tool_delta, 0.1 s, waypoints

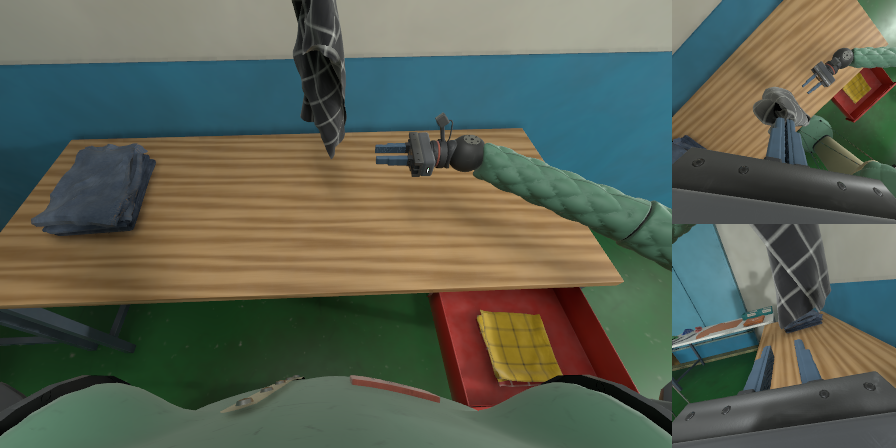R 109 474 543, -100 3 3, 3 0 100, 30. L -43 73 573, 21 97 15, 58 0 -82, 2. Base. Head 0 54. Camera 1585, 0 82 58, 100 0 0

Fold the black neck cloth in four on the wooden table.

R501500502500502500501 L501501498499500503498 B500500501 E500500
